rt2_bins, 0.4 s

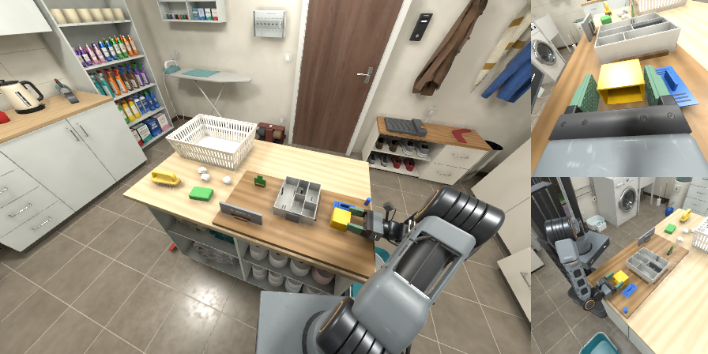R 437 -139 72, 35 94 -5, 94 -35 0, 69. Base. Camera 22 171 675, 72 4 -69, 6 -100 0

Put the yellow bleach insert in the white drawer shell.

0 129 131 148 103 137 129 93 128 128 128
